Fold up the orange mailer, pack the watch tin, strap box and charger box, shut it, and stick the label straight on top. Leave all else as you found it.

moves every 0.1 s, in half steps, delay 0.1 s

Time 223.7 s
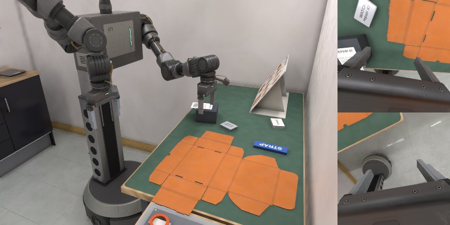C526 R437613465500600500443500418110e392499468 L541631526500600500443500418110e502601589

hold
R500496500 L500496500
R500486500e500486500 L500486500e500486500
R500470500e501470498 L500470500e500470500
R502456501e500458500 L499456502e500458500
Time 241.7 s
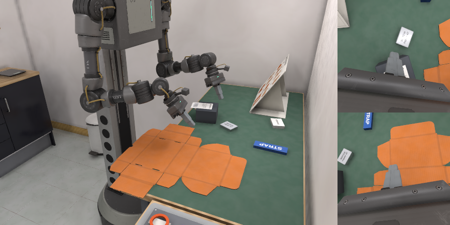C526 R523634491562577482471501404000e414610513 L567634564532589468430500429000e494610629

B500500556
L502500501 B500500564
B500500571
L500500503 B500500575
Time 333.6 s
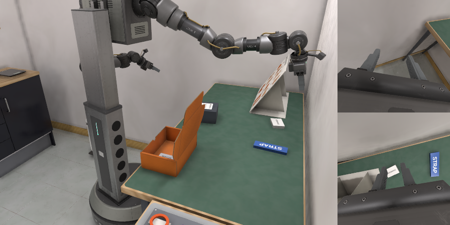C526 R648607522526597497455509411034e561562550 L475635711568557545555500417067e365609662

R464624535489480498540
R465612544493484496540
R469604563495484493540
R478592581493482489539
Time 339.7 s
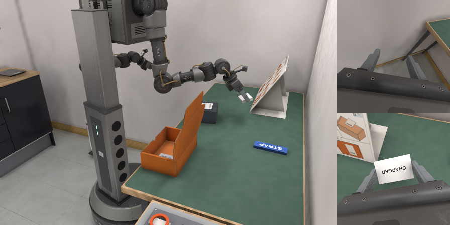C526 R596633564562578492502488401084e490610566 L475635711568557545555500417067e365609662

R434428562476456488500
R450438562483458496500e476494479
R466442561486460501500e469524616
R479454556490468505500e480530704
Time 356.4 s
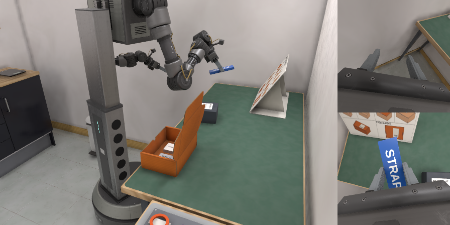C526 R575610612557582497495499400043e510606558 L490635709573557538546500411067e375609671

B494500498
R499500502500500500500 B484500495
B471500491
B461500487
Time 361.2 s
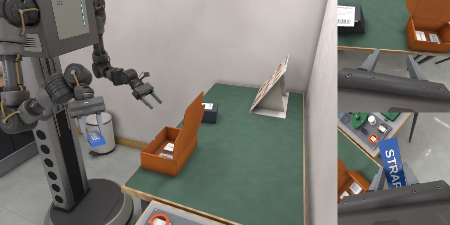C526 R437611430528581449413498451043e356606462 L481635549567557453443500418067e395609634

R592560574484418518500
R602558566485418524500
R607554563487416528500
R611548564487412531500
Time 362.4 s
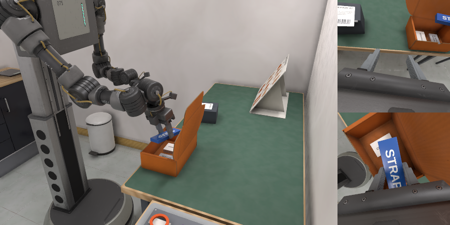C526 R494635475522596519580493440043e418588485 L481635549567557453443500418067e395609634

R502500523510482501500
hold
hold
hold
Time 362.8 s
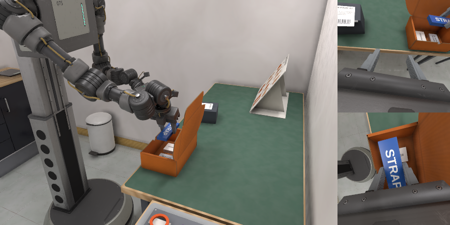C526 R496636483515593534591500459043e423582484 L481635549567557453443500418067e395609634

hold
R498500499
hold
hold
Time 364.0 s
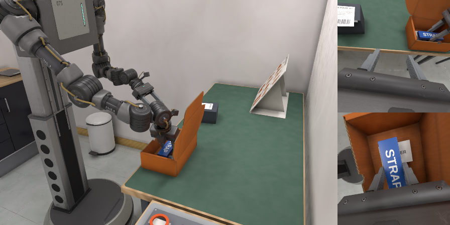C526 R495656483515593534591501459043e419585474 L481635549567557453443500418067e395609634

R498508499
hold
hold
hold
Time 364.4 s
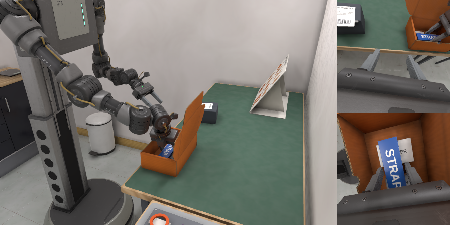C526 R495660483516593534591500459054e419585474 L481635549567557453443500418067e395609634

hold
hold
hold
R500498500
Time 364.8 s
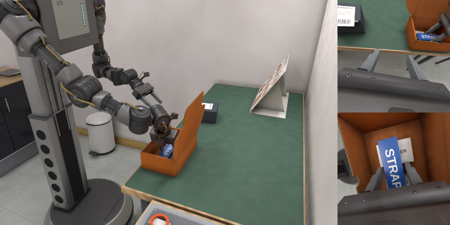C526 R495660483516593534591500459054e418585474 L481635550567557453443500418067e395609634

R500498503
hold
hold
hold
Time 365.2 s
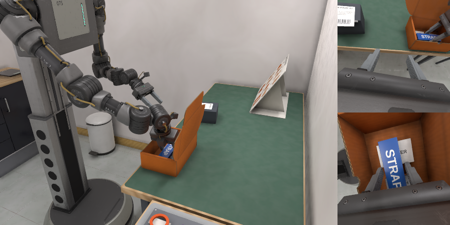C526 R495660483516593534591500459054e418585474 L481635549567557453443500418067e395609634

L514488468500500500497
R500494500 L532478435
R501462498 L541486412500498500500
R503428497499502502497 L540504413500498500497
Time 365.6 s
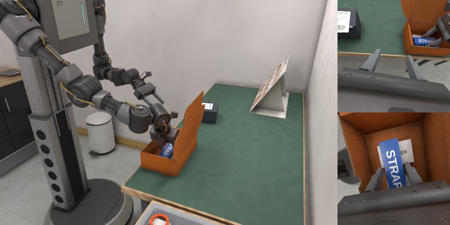C526 R495659483516593534591500459054e418585474 L486632541568557453443500418064e398610627

R503414490493512499500e499510536 L524506444
R504422480487526497500e489518546 L509502484500500500497
R498448456477548490497
R488470434470568482500 L497498503500500500497
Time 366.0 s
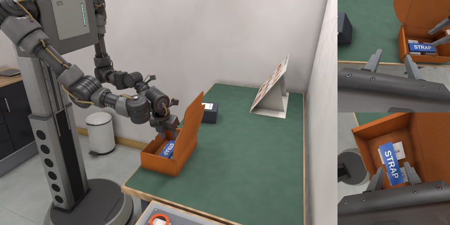C526 R496642479522594525585495447048e417588481 L490634531568557454444500417058e403611614

R463482429478576471497
R438478431493578459500 L498500496500500500497
R416474444508572451497
R401470455519568447500 L499500502500500500497
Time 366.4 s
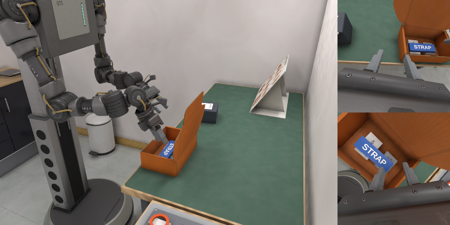C526 R487638465547588495542473413042e393602478 L490634531568557454444500417052e403611614

R392472463527560447497
R390478466530554449500 L500498503500500500497
R391492467533552452497
R401502471532546456500 L500500500500500500497
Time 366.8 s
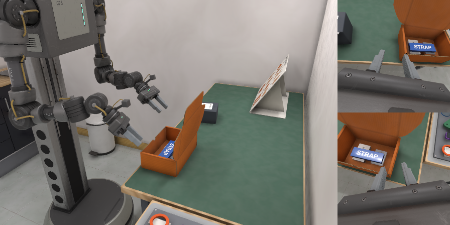C526 R465633457572568485493485401036e356610478 L490633531568557454444500417046e403611614

R438504481519528472497
L502502501500500500497
R500500497500502497497 L503502500
L503502500500500500497
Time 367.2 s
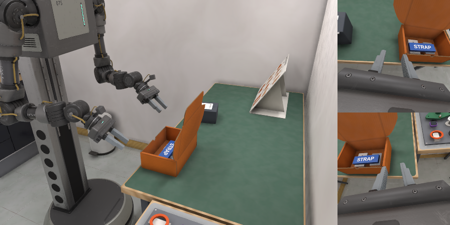C526 R454633454579558480475500403030e337609487 L490633532568557454444500417040e403611614

R500502500500500500497
L497498500500500500497
R497498500500500500497
L500500500500500500497
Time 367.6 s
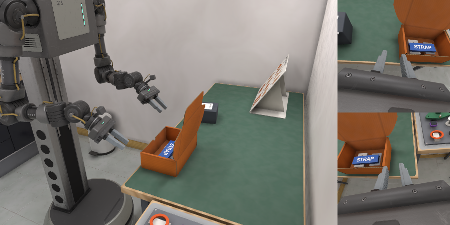C526 R455633454579557480475500403027e337609488 L490633531568557454444500417034e403611614

R501500498500500500497
L503500500500500500497
R500500500500500500497
L499500502500500500497
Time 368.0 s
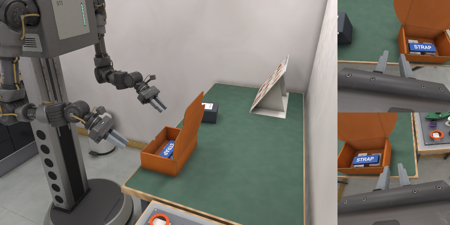C526 R455633454579557480475500403018e337609487 L490633531568557454444500417028e403611614

R500500500500500500497
L500500500500500500497
R500500500500500500497
L500500500500500500497
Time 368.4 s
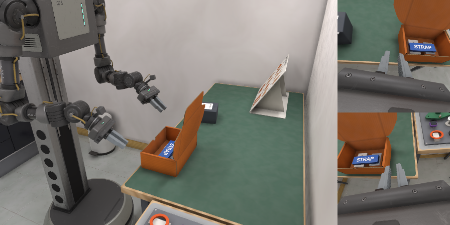C526 R455633454579557480475500403012e337609487 L490633531568557454444500417022e403611614

R500500500500500500497
L500498500500500500497
R502498501500500500497 L500498500
L500500500500500500497
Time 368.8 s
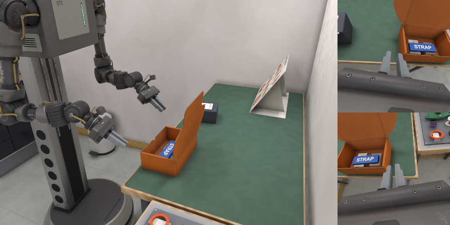C526 R455633454579558480475500403002e337609487 L490633531568557454444500417016e403611614

R500500500
L500500500500500500497
hold
L500500500500500500497
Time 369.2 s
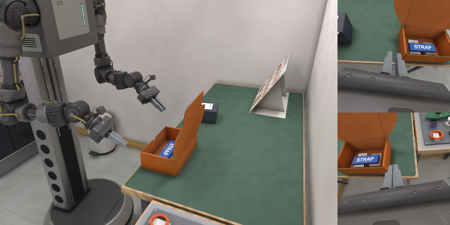C526 R455633454579558480475500403000e337609487 L490633531568557454444500417009e403611614

hold
L500500500500500500497
R511498491500498500500 L511504481502496501514
R533498473500490500500 L530512447502490504500
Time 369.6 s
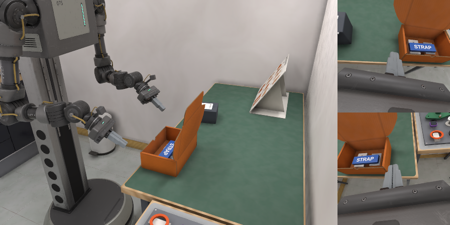C526 R455633454579558480475500403000e337609487 L490634531568557454444500417000e403611614

R539500467500490500500 L535514438502488504500e537492426
R524502475 L521510460e539494470
Le538498511
R507494501500496500500 L505502494500496500516e537496503
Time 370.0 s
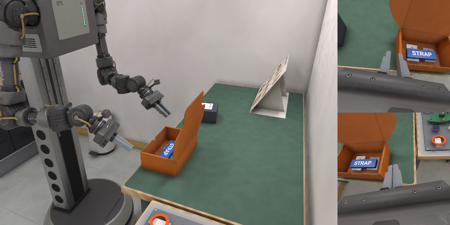C526 R461634449580558484480500402000e342609479 L496636521569559459449500414016e410610603

R527494484500490500500 L524508463500490503500
R548498459500486500500 L541520430502488504509
R557502446501484498500 L545534426503488505500e543474419
R560502446501484498500 L541546446503492503500e554476452
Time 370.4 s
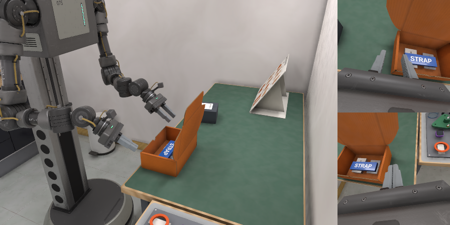C526 R466632446581557488486499401000e348608470 L500638515571560463454500411039e417607595

R563496454500484500500 L536552473e555480479
R570488458499486502500 L528548492499500502484e540484487
R584484454500490500500 L518538497499500502500e525488492
R595486447 L510524495500500500460e514494496
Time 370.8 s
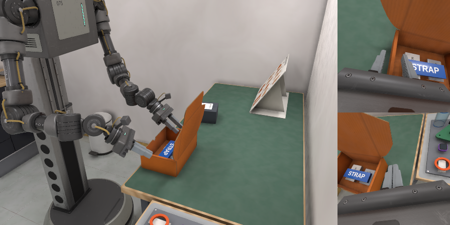C526 R482632434582557498498500400000e363604457 L509649507571562467457500409038e428603587

R609486440 L506514492e510496498
R603484462 L503508497e504498498
R572488517
R529496559
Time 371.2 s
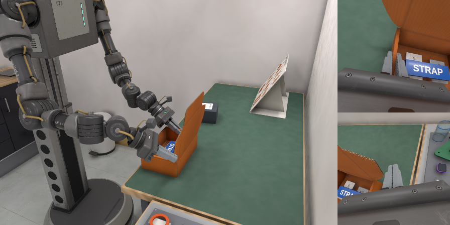C526 R501629424582557500499501400000e385595449 L510651505572561467458501409009e430602586

R480500557 L499506504
R451504551 L497508497
R449506551 L495512493
R461504558 L495516493
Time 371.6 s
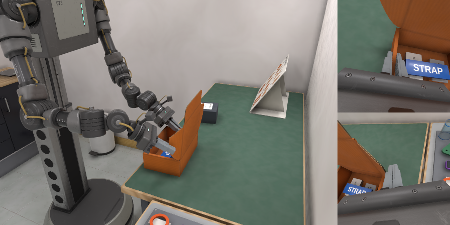C526 R500628434582557499499500400000e382599454 L510651507572561468459501409009e430601586

R475504566
R490506570
R508506570
R525506560
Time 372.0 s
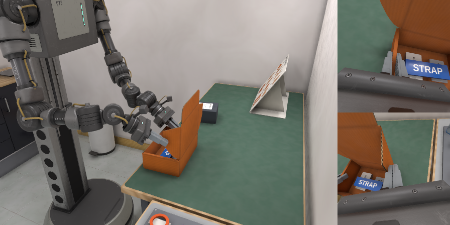C526 R494628448582557499499500400000e375604461 L510651506572561468459500409009e430601585

R541506548
R552506531
R556510514
R557514498
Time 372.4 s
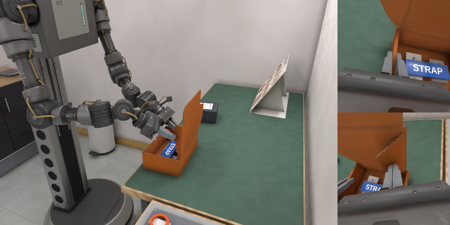C526 R501628456582557499499500400000e381604467 L510651506572561468459500409009e430601586

R554516489
R546514489
R526508494
hold
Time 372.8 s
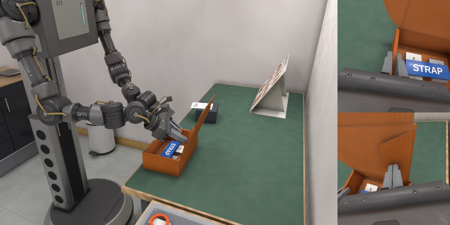C526 R511631456582557499499500400000e391601467 L510651506572561468459500409009e430601586

hold
hold
R504502498
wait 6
R463498518
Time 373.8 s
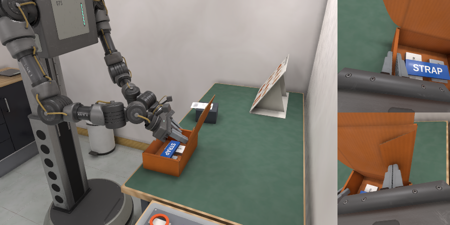C526 R512631456582557499499500400000e391600467 L510651506572561468459500409009e430601586

R424496540 L497518497500504503510
R402500547 L497518497500504503508
R408504534500504500523 L497518497500504503525
R422520505502526504500
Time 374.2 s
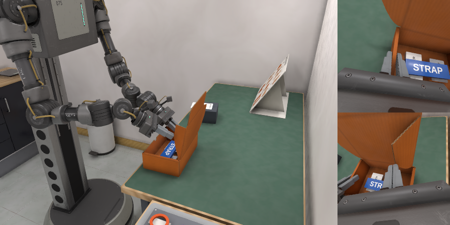C526 R499630462582557499499500400000e378606470 L510651506572561467459500409011e430601586

R433534480502548507540 L500494500500502500500
R446546467502554507500 L488462511
R460552463500548506500 L477434520500502500495
R488562468500532506500 L485430527498506499500
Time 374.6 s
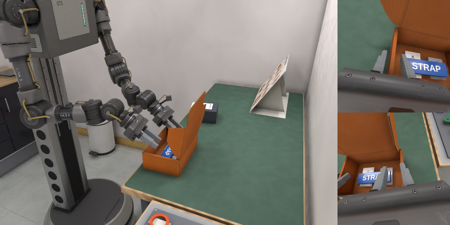C526 R484638459576560476469501405038e366610480 L508648507571562466457500410034e429602588

R515564476500514503485 L502442528498514499485
R527556481 L524462534498522499500
R520540488500500500460 L541474538498530496475
R511522496 L546478545497534495500
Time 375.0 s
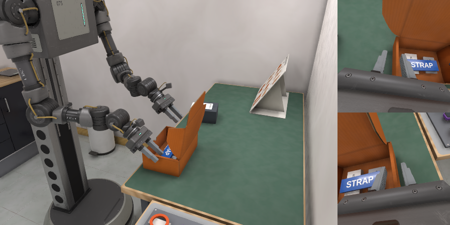C526 R487650454572561468460501409029e370610483 L510637513567561458447500415026e430605599

R503510500 L546478545495534496481
R500504500 L551478533497532497500
L562480519497528497500
L579482494498518499500
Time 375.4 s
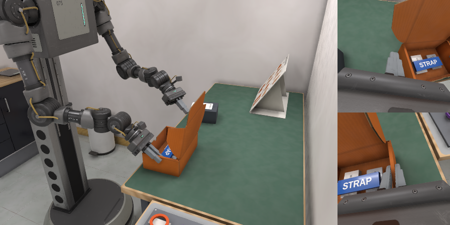C526 R488651454572561468460501408009e372609483 L518633521559558443430500428000e437604612

R501506498 L594484473
R501510498 L604484455
R501514498 L598486450
R501516498 L550490438
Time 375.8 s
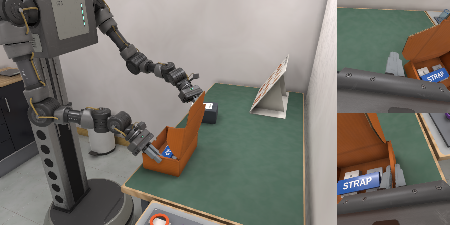C526 R488651454572561468460501408009e372609483 L540629516554557438425500434000e453594605

L492498438
L449502467
L428504501
L418508504
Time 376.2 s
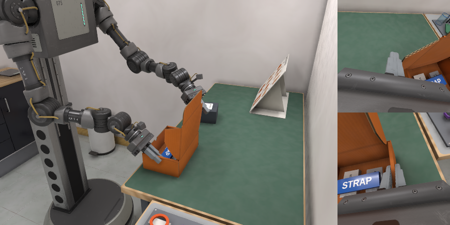C526 R487651453572561467458501409009e372609483 L538627508555557439425500434000e456590596

L420508486e452534522
L428504465
L441504449
L459504434
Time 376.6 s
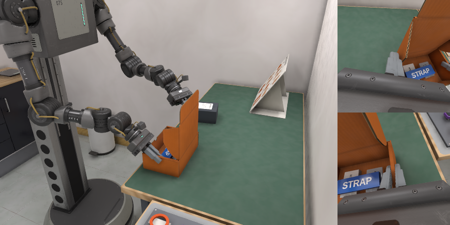C526 R487651453572561467459500409009e372609483 L524628506554557438425500434000e447598601

L480504425
R502516501500498503500 L509508428
L529512441
L543516453
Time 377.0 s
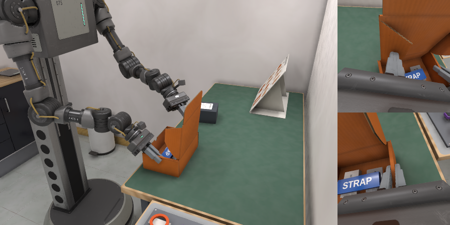C526 R487651453572561467459500409009e372609483 L519629493554557439425500434000e446596590

L547516461
L531510476
L513504490
hold
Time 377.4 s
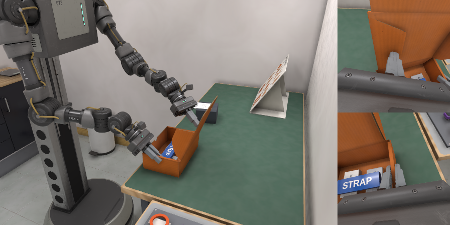C526 R487651453572561467458500409009e372609484 L527631485554557439425500434000e451588580

hold
hold
hold
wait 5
L464492511
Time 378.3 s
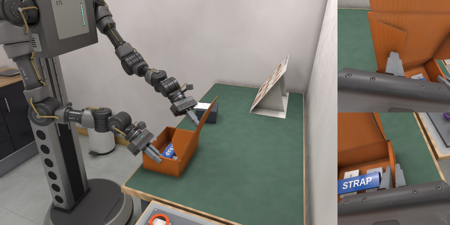C526 R488651453572561467458500409009e372609484 L527631485554557439425500434000e451588580

L424482524
L406476527
R502516501502498501510 L416468518503502497513
R502516501502498501508 L443452499516510472500
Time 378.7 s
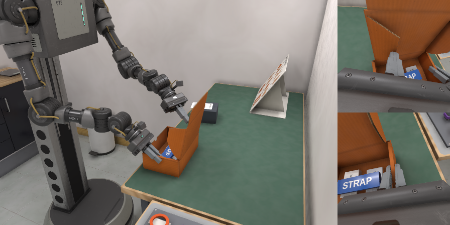C526 R488651453572561467458500409009e373609484 L517628488554557439425500434000e443596588

R502516501502498501525 L467436480531518445528
L487422466539522430500e568460495
R497492500 L494414461540522429527
R482458506 L497412461541522427500
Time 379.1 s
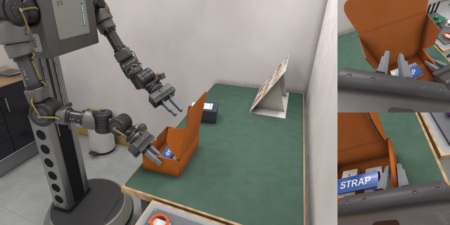C526 R488654454572561468459500409017e373609484 L506617487563551441423529443022e448595591

R469430508501496498493 L497410458541522427515
R472434505499484492500 L498410456542524426500
R486458498497470485480 L498412456541524427515
R495480493497456476500 L501412459541524427500
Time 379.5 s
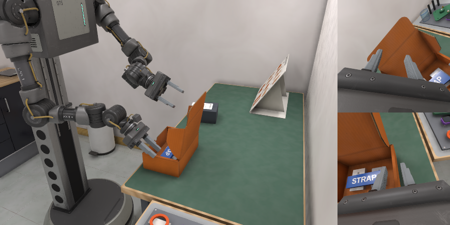C526 R483642455575560471463501407027e366610482 L506595477576528442450583475056e462581583

R502492491496446471492 L500418460537522432500e546428471
R502502494498440469500 L501450474524514457500
R504508495498442472495 L501482490509504484500
R504520498498458480500
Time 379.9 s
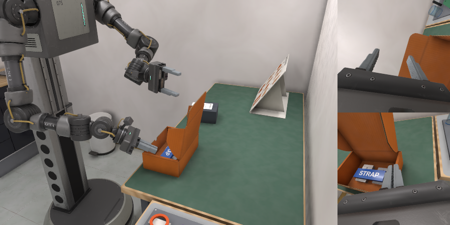C526 R483640453590543499499501400003e358607465 L506580470576509435491600503070e471568578

R507528501499476489500 L499500502
R506538502
R502540501
R499530502500500500500
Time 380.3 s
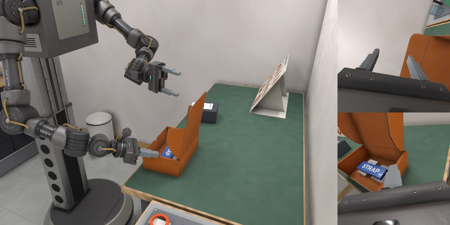C526 R485645453592534518519500402000e362603456 L506580469576508435492600504070e470568577

L501502498
hold
hold
hold
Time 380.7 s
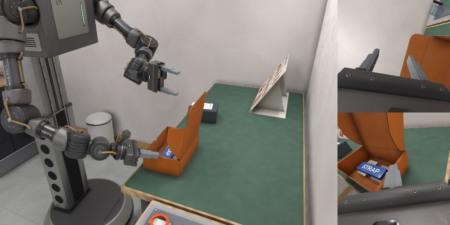C526 R485645453594530518519500402000e363604457 L505579470576508435492600503070e470568577

hold
L505504497
L508504494
L508504494
hold
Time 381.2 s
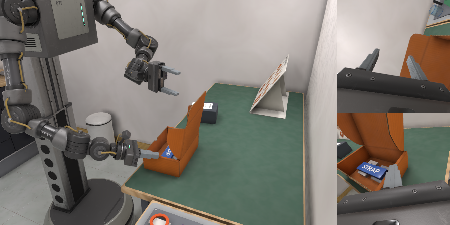C526 R485645453594530518519500402000e363604457 L505579470576508435492600503070e470568577

hold
L548504478
L588506459
L600510454
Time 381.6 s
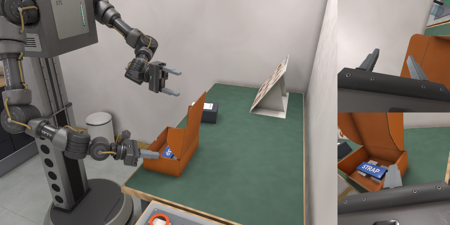C526 R485645453594530518519500402000e363604457 L509579468576508435492600503070e470568576

L582516462
L541522483
L499524502
L471518512
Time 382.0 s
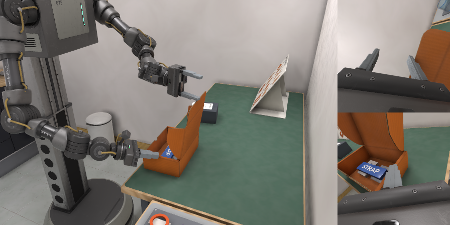C526 R485645453594530518519500402000e363604457 L524582462576508435492600503070e468565570

L462510517
L458512519e509510523
L459514517
L459518517
